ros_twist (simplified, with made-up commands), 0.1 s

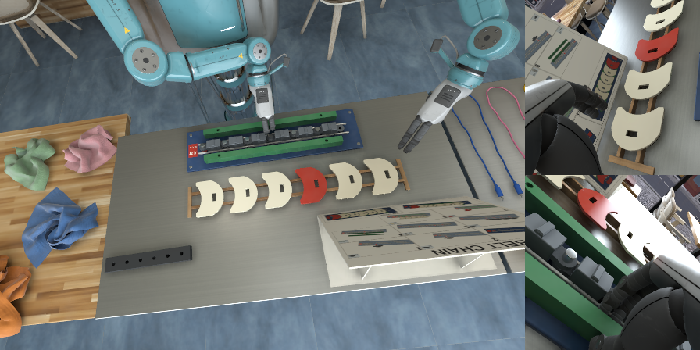R 287 124 34, 1 1 -100, 100 -6 1, 19, tips 14 29 124, 24 63 126, 6 64 125. L 435 499 137, -1 1 -100, -73 68 1, 96, tips 15 22 117, 21 -116 118, 4 -117 119. Base. Camera 751 121 736, -38 -5 -93, 11 99 -10

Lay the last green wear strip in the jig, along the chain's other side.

right_twist: {linear: {x: -0.007, y: 0.006, z: 0.063}, angular: {x: 0.00, y: 0.00, z: 0.00}}
right_gripper: {position: 0.027}
right_thumb: {thumb_x: 0.010, thumb_y: -0.021, thumb_z: 0.000}
right_index: {index_x: 0.000, index_y: 0.047, index_z: -0.010}
right_middle: {middle_x: 0.001, middle_y: 0.043, middle_z: -0.002}
left_twist: {linear: {x: 0.057, y: -0.244, z: -0.059}, angular: {x: 0.01, y: 0.03, z: 0.70}}
left_gripper: {position: 0.096}
left_thumb: {thumb_x: 0.001, thumb_y: -0.038, thumb_z: 0.002}
left_index: {index_x: -0.010, index_y: 0.077, index_z: 0.029}
left_middle: {middle_x: 0.000, middle_y: 0.045, middle_z: 0.022}
cmd_vel: {linear: {x: 0.000, y: 0.000}, angular: {z: 0.00}}
